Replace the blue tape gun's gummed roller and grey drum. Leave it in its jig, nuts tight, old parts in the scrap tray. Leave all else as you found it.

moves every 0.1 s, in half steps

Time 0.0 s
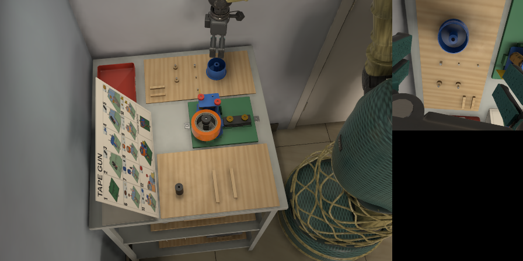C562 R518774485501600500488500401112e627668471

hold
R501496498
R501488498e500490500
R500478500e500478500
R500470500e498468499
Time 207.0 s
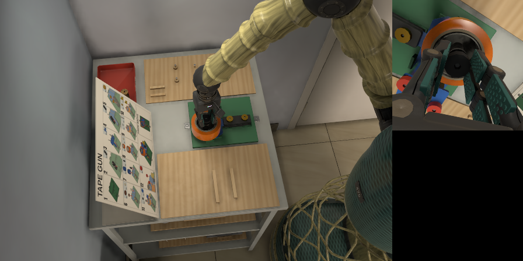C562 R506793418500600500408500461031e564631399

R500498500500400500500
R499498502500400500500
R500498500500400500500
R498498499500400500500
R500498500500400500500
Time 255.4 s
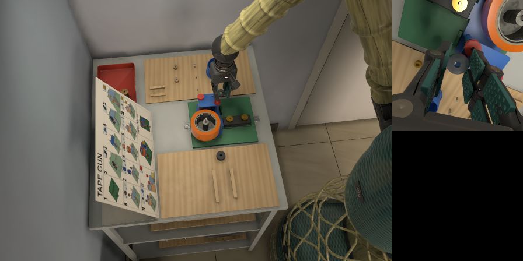C562 R521788445500600500403499477027e575626415

R549534586
R545550581
R540564570
R533566558
R527564545
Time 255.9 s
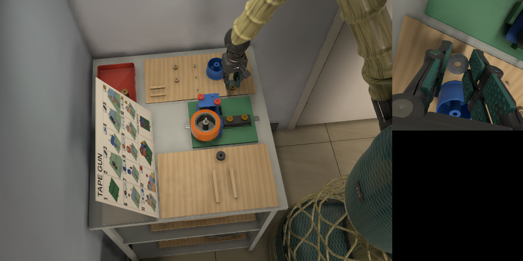C562 R532804464500600500403500477027e572633436

R518556527
R510550514
R503536505
R498524499500500500500
R499514497
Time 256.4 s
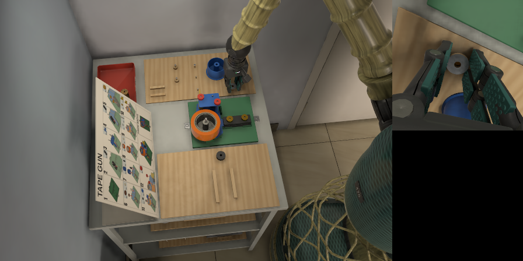C562 R534814467500600500403500477027e566642444

R501506498500500500510
hold
hold
hold
R501498498
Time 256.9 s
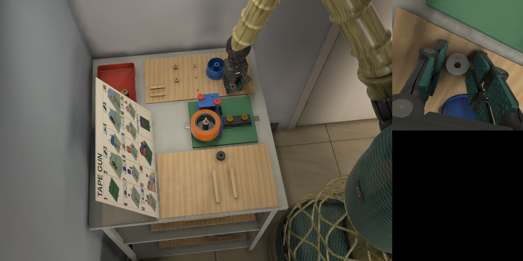C562 R534815467500600500403500477037e565643445

hold
hold
hold
R500486500
R501468498
R501442496
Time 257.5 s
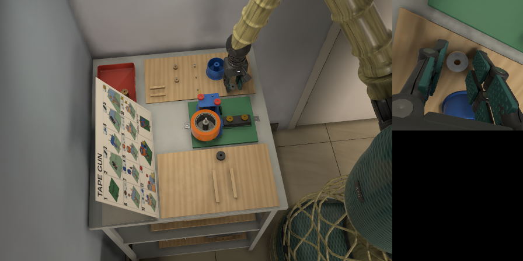C562 R534812467500600500403500477037e567640443

R498424493
R491414482500502500500
R482416466500504500540
R469432443500504500540
R458452425501506498540
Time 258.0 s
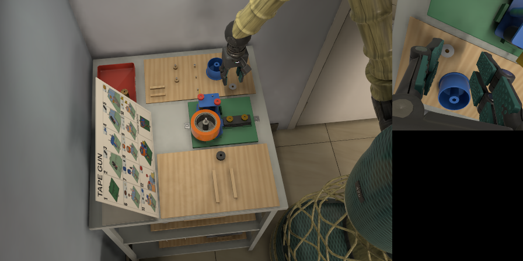C562 R530791460499600500402499479060e578627428

R451476414501508498540e485490427
R449492409498508499531e478500435
R449498409498506499500e472506432
R447500408500506500500
R447500406499508502500
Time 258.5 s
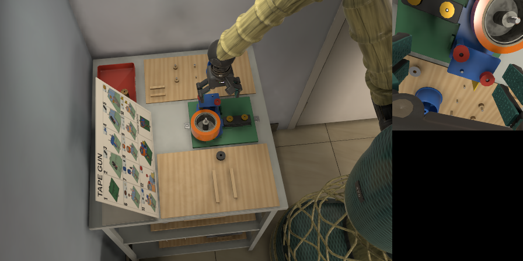C562 R516788436501600501401501486112e571627406

R452500412497508501500
R460506432
R471516450497504501500
R482520471
R493518489
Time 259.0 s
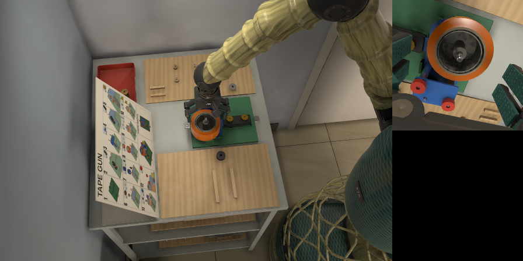C562 R506790419500600500400500491112e565630394

R501512498
hold
hold
hold
R498510499
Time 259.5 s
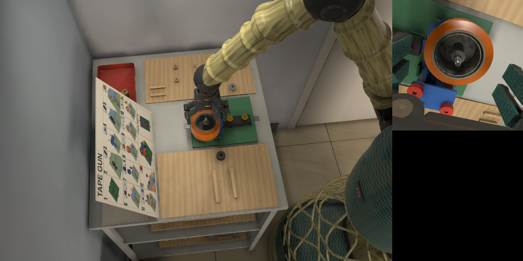C562 R506792418500600500400500491112e564631395

R497522501
R496534501
R498542499
R501542498
R501540498
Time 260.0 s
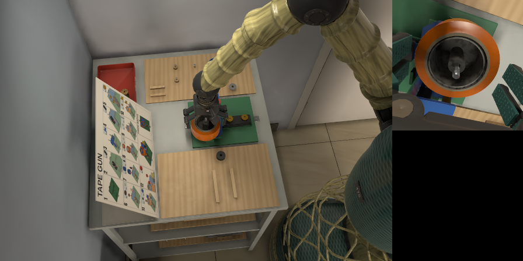C562 R506801418500600500400500491112e557636397

R500530500
R501520498
R501510498
R500504500
hold
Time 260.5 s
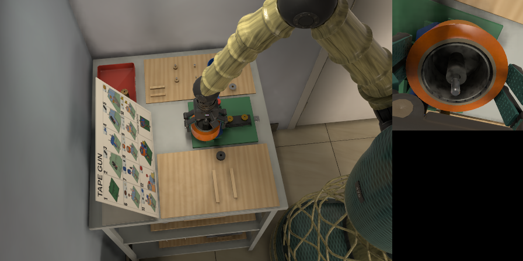C562 R505806418500600500400500491112e554640399

hold
R501500498500500500484
hold
hold
R500500500
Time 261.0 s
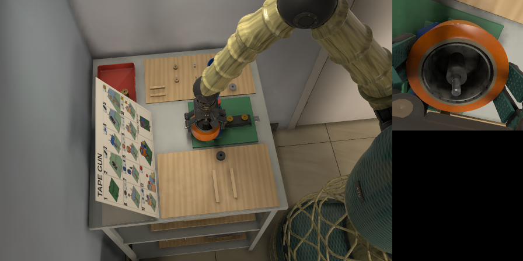C562 R506806418500600500400500491106e554640399

hold
hold
R500486500
R500470500
R500446500
R499428497502500501500
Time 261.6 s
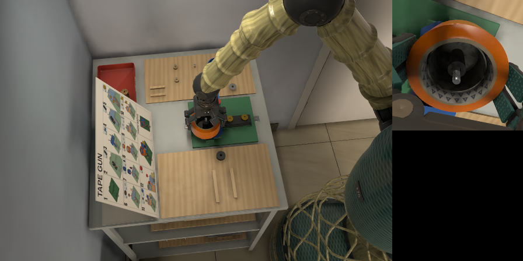C562 R506801419500600499400500491106e558636397

R498420493
R496428486
R489450465
R479474438
R471492418
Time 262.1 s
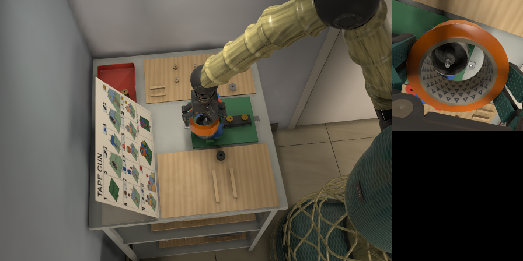C562 R503785411500600500400500491106e568629386

R470506408e491514446
R471526410
R473544417
R476560428
R480568440
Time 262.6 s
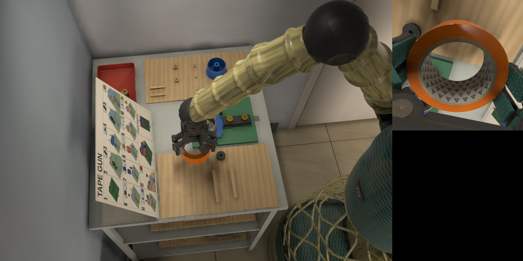C562 R495794388501600501400501491106e561637371

R486564459
R493558477
R498552489
R497546495
R499534497
